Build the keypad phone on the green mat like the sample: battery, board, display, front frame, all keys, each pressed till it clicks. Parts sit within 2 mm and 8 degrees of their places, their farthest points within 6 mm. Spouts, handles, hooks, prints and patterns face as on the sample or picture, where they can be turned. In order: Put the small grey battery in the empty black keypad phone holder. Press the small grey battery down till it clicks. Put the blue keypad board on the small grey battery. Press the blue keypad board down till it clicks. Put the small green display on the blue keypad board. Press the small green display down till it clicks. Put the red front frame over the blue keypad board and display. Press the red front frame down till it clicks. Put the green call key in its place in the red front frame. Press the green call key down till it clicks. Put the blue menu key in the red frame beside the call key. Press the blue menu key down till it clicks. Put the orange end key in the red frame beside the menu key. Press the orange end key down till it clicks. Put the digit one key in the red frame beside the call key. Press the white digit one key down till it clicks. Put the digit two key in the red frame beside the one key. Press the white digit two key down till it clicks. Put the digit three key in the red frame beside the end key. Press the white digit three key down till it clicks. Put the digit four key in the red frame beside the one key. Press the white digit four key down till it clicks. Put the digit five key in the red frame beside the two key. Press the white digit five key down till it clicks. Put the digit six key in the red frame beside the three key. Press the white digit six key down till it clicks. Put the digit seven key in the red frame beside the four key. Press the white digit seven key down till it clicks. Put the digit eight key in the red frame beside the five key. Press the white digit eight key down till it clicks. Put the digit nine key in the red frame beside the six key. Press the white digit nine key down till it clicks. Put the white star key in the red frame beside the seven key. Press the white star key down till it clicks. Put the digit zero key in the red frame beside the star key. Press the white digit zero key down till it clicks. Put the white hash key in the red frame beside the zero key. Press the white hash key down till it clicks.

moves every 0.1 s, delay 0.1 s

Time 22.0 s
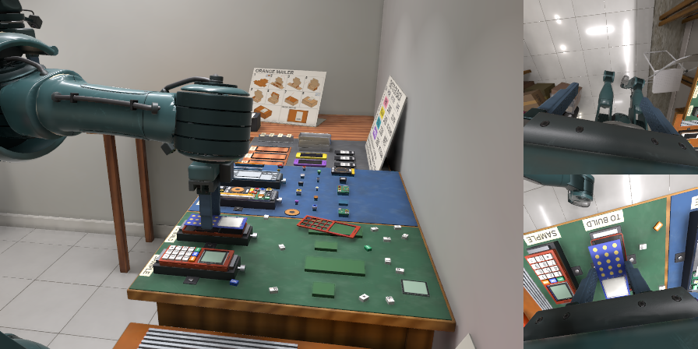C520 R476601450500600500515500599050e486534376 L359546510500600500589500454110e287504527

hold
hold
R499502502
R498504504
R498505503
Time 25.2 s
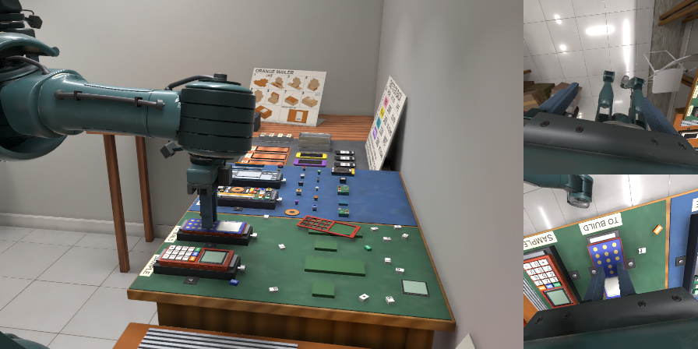C520 R475604451500600500516500599023e487534379 L359546510500600500589500454110e287504527

R500506500
R500507500
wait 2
R500509499500499501500
R501511499
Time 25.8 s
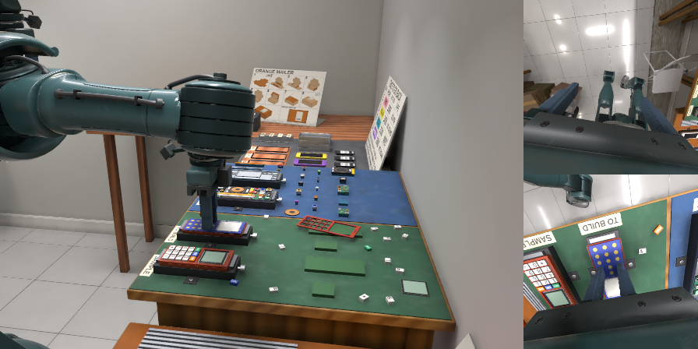C520 R475604452501600500516500599023e487534379 L359546510500600500589500454110e287504527

R501513499
R501515499
R501516499
hold
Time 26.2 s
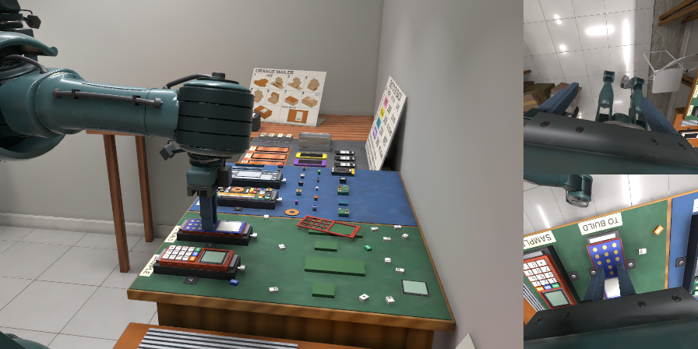C520 R475604451501600500515500599023e487534379 L359546510501600500589500454110e287504527

R501516499
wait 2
R500509499
R501503499
R505494497
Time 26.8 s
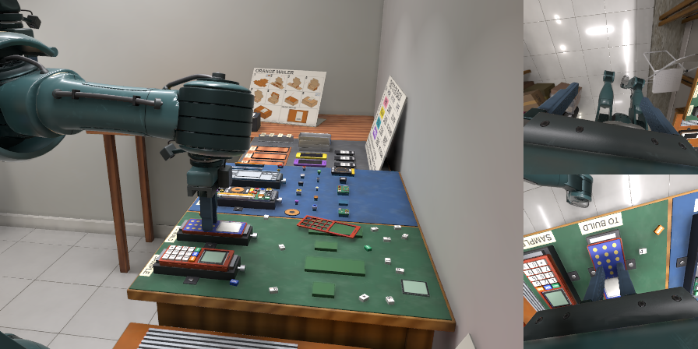C520 R475604451500600500515500599023e487534379 L359546510500600500589500454110e287504527

R513487493
R525489487
R537496481500500499526
R547500477
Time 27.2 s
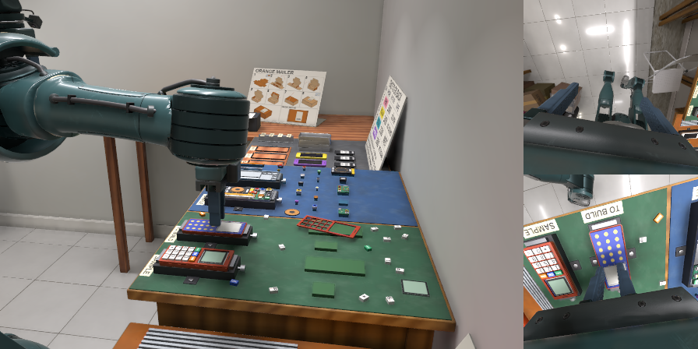C520 R481600448500600500515500599023e485535373 L359546510500600500589500454110e287504527

R553500473500501500500e487508481
R555500471e490508485
R556501471e494505491
R556501471499501499500
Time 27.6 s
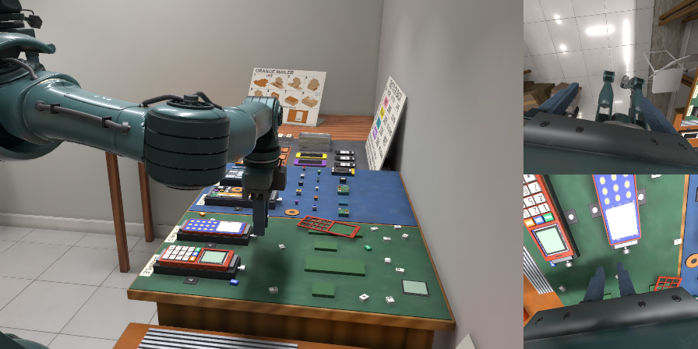C520 R503600437499600500516500599023e480538365 L359546510500600500589500454110e287504527

R556500471
R556500471
R556501471500501499500
R556501472
